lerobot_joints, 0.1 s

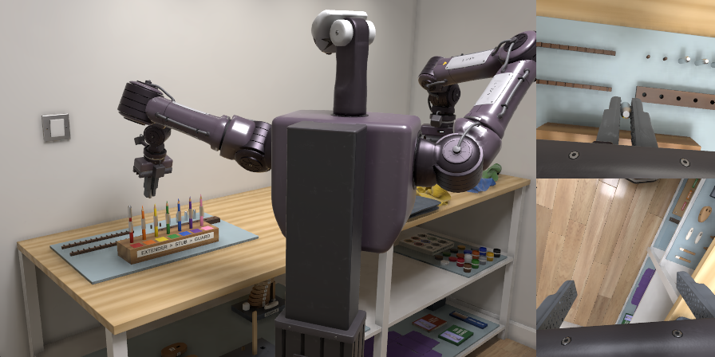R joints 142 25 -129 98 -72 43 153, 489 -150 279, 0 0 -100, 0 100 0, 110. L joints 42 117 -56 93 -66 6 -39, 291 699 161, 13 28 -95, 90 -44 -1, 10. Torso joints 722. Base. Camera -1082 -291 621, 89 38 -24, 39 -92 0
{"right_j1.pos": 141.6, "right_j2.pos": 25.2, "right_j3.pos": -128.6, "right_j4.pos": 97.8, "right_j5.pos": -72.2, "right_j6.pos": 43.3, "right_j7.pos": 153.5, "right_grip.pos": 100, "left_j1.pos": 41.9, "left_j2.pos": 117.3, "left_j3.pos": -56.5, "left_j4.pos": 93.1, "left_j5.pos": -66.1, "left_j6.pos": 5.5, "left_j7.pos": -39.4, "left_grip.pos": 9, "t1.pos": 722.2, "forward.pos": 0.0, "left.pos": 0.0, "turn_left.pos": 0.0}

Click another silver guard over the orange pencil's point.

{"right_j1.pos": 141.6, "right_j2.pos": 25.1, "right_j3.pos": -128.6, "right_j4.pos": 97.7, "right_j5.pos": -72.2, "right_j6.pos": 43.3, "right_j7.pos": 153.5, "right_grip.pos": 100, "left_j1.pos": 46.5, "left_j2.pos": 126.7, "left_j3.pos": -61.1, "left_j4.pos": 102.5, "left_j5.pos": -66.2, "left_j6.pos": 7.1, "left_j7.pos": -33.6, "left_grip.pos": 0, "t1.pos": 722.1, "forward.pos": 0.1, "left.pos": -0.1, "turn_left.pos": 0.0}
